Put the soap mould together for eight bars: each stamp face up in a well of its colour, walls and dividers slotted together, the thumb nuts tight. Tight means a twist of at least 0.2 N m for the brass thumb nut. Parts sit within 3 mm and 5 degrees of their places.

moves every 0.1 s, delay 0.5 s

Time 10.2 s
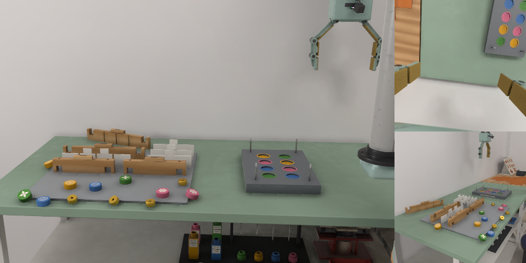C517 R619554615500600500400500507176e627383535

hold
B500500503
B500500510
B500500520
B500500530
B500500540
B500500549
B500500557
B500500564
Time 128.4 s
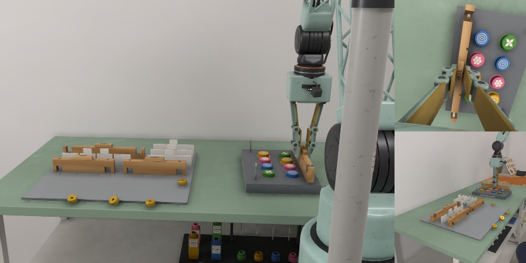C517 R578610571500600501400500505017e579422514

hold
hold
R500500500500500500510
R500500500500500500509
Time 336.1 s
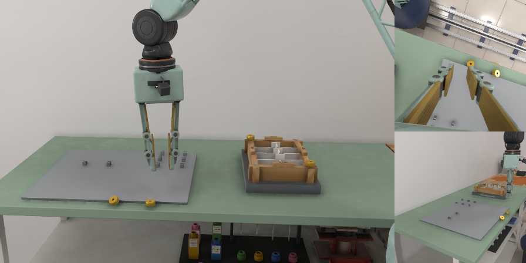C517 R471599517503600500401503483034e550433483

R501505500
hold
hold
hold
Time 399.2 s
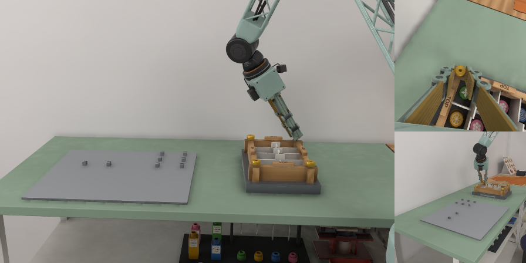C517 R576603600554584509518499402025e573441529

hold
hold
R499500500500500500510
R499500500500500500509
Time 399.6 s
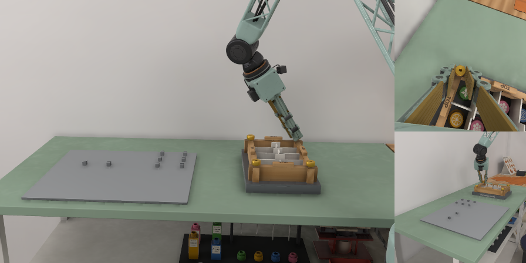C517 R576603600554584509518499402025e573441530

hold
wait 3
R501499500498495505500
R502499500496490510500
R504499500495489513500
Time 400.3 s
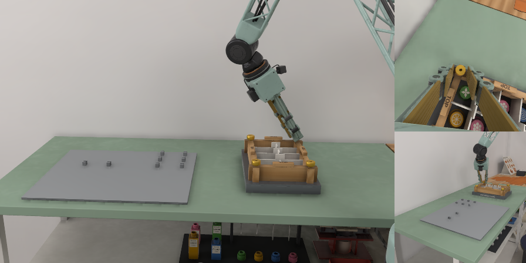C517 R576603600554584509518499402034e573441530

R502500500494489513500
R503499500494489513500
R503499500495489513500
R503500500495489513500
R502500501495489513500
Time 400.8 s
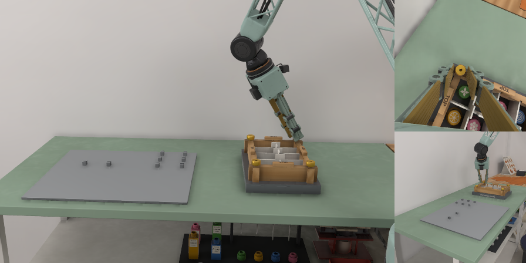C517 R577603600548587510525498403034e577438527

R502500501494489513500
R503501501494490513500
R503500501494490512500
R502500501495490512500
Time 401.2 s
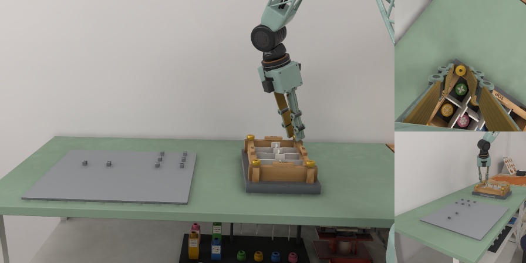C517 R578603599530595509542496409034e588433524

R501500501497493508500
R501500500
hold
R500500500500501500466
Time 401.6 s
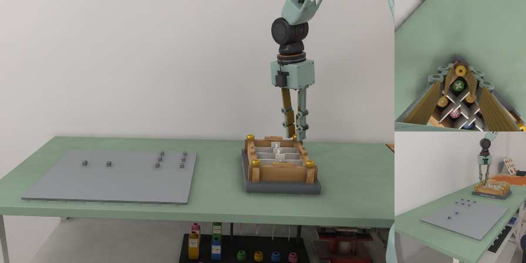C517 R579603600511599505557497418034e598430524

hold
hold
hold
hold
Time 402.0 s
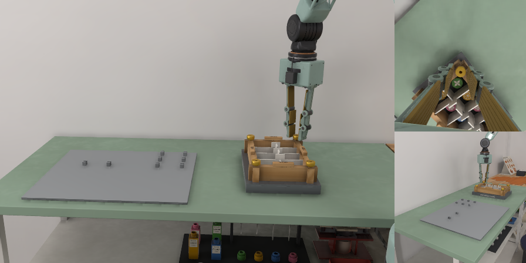C517 R579603600500600500565500424034e603430525

hold
R499500501500516500500
R499500501500533500500
R500500500500539500500
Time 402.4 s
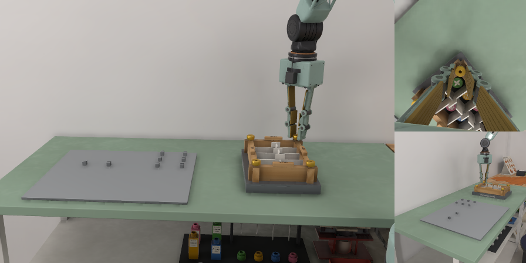C517 R579603600500600500564500424025e603430525

R500500500500539500500
R500500500500540500500
R500500500500539500500
R500500500500539501500
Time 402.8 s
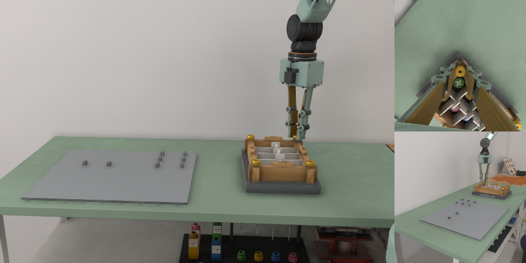C517 R579603600500600500551500414025e603430525

R500500500500539500500
R500500499500539500500
R500500499500538500500
R500500499500538500500
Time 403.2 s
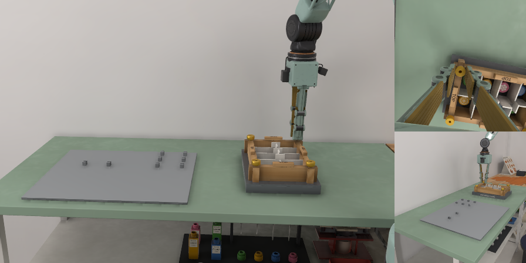C517 R579603600500600500492500400025e603430525

R500500499500539500500
R499500499500539500500
R499500499500539500500
R499501499499540500500
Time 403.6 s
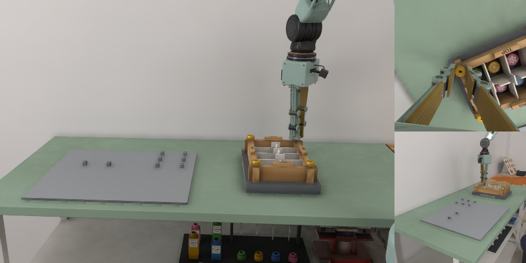C517 R579603600500600501438501422025e603430525

R499501499499540501500
R499501499500540501500
R499501499500540500500
R499501499500540500500
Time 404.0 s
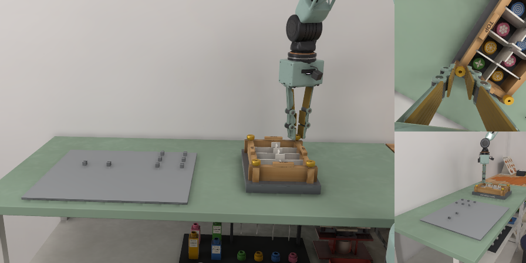C517 R580603600501600501404501471025e603430525

R498500499500540501500
R498500499500540501500
R498500499499540501500
R498500499500540501500
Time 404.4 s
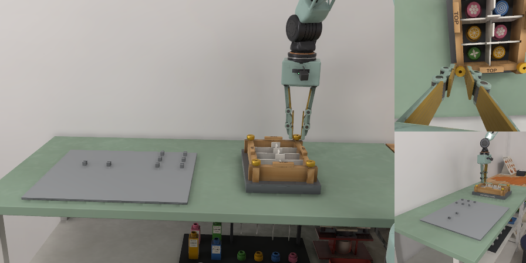C517 R580603600501600501405501532025e603430525

R498501499500540501500
R498501499500540501500
R498500500500540501500
R498500500500540501500
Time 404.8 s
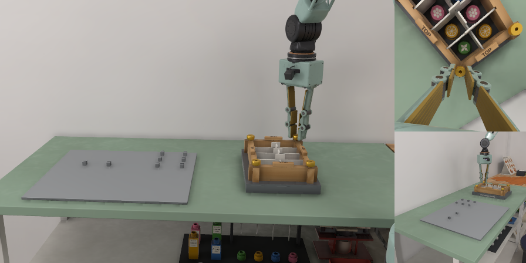C517 R580603600501600500441501581025e602430525

R499500500500541501500
R499501500500541500500
R499501499500540500500
R499500499500540500500
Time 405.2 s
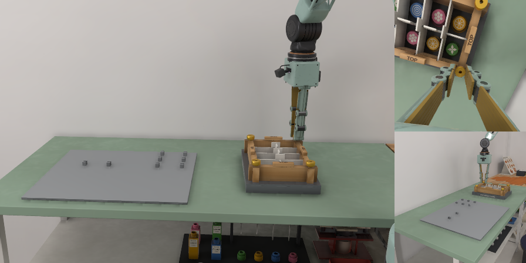C517 R580603600501600500499500600025e603430525

R500500499499534501510
R500500499499518501509
hold
R499500500
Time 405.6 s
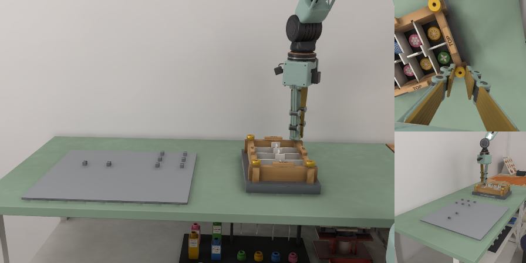C517 R579603600501600500558500581025e603431526

hold
hold
R500500500500483500500
R500500500500466500500
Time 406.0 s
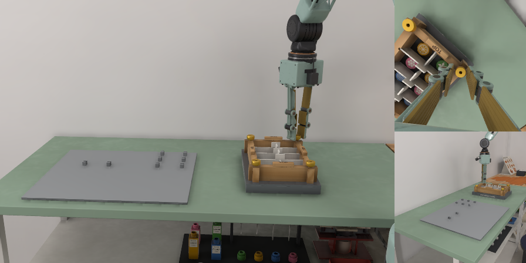C517 R579603600500600499585501553034e603431526

R500500500500460500500
R500500500500460500500
R500500500500460500500
R500500500500461500500
R501500500500461500500
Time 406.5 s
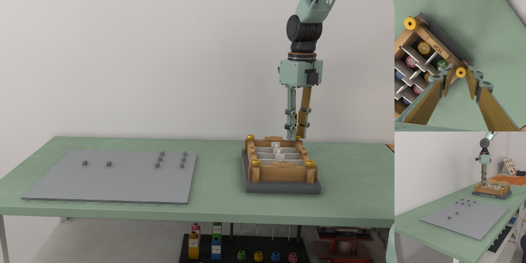C517 R579604600500600499579501561034e603431526

R501500500500461500500
R500500500500461500500
R500500500500460500500
R500500500500460500500
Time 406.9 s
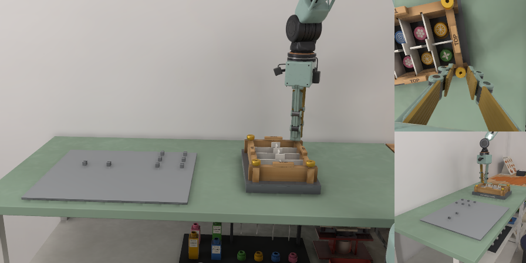C517 R579604600500600499529501596034e603431526

R500500500500461500500
R500500500500461500500
R500500500500461500500
R500500500500461500500
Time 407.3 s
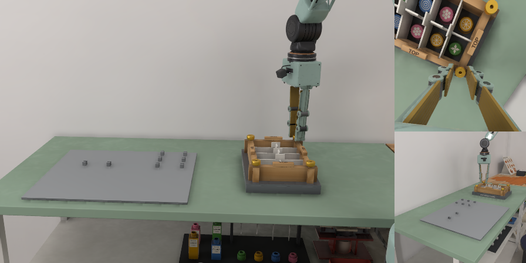C517 R579604600501600500470501595034e603431526

R500500500500461500500
R500500500500460500500
R500500500500460500500
R501500500500461500500
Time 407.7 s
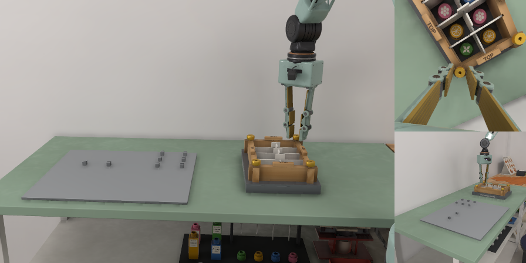C517 R579604600501600500420500560034e603431525

R501500500500461500500
R500500500500461500500
R500500499500461500500
R500500499500461500500
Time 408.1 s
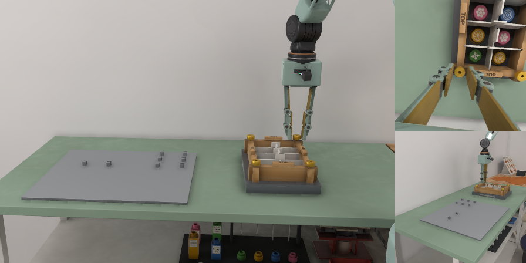C517 R579604600500600500400500504034e603430525

R500500500500461500500
R500500501500460500500
R500500500500460500500
R500500500500461500500
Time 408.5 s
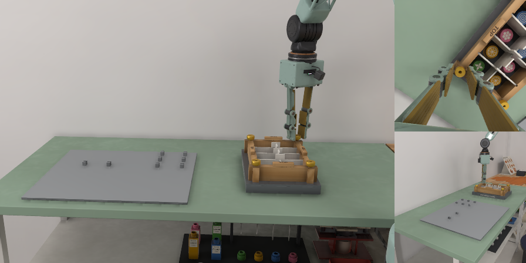C517 R580604600500600501416500446034e603430525

R500500500500461500500
R500500500500461500500
R500500500500461500500
R500500500500460500500
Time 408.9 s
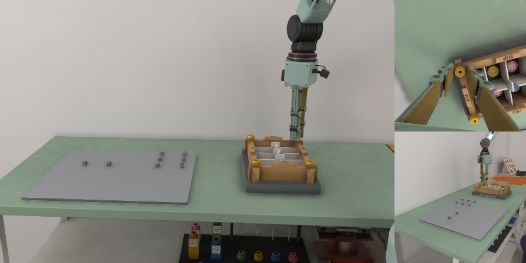C517 R580604600500600500462500408034e603430525

R500500500500460500500
R500500500500461500500
R500500500500461500500
R500500500500461500500
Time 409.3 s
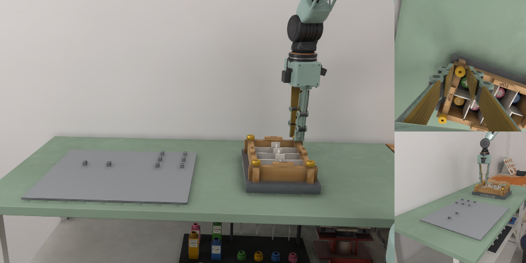C517 R580604600499600500521500402034e603430525

R500500500500461500500
R500500500500461500500
R500500500500466500500
R500500500500480500500
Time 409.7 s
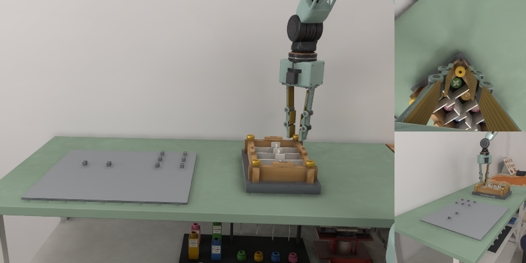C517 R580604600500600500574500432034e603431526

hold
hold
R500500500500501500466
hold
